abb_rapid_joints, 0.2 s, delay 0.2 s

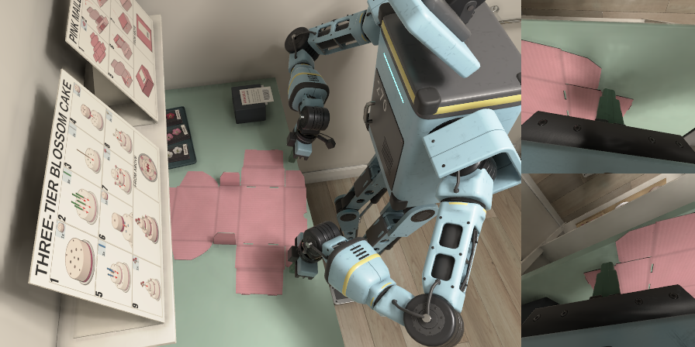R joints 59 31 -90 123 37 -93 99, 308 -93 40, 26 -3 -97, 13 99 0, 0. L joints 58 65 -84 122 46 -66 58, 358 290 40, 27 -3 -96, 14 99 0, 0. Torso joints 519. Base. Camera 492 732 1184, -5 -56 -83, -99 10 0
T_ROB_R: MoveAbsJ [58.9,30.5,-90.2,122.8,36.7,-93.4,98.6], vmax, fine, tool0;
T_ROB_R: g_MoveTo 0.0;
T_ROB_L: MoveAbsJ [58.1,64.6,-84.0,122.3,45.7,-65.8,57.7], vmax, fine, tool0;
T_ROB_L: g_MoveTo 0.0;
Set_torso [518.5];
Set_base [0.0,0.0,0.0];

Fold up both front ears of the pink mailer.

T_ROB_R: MoveAbsJ [57.0,29.9,-93.4,119.5,31.9,-89.7,98.9], vmax, fine, tool0;
T_ROB_L: MoveAbsJ [54.5,62.8,-85.0,119.2,40.1,-61.9,59.5], vmax, fine, tool0;
T_ROB_L: g_MoveTo 0.2;
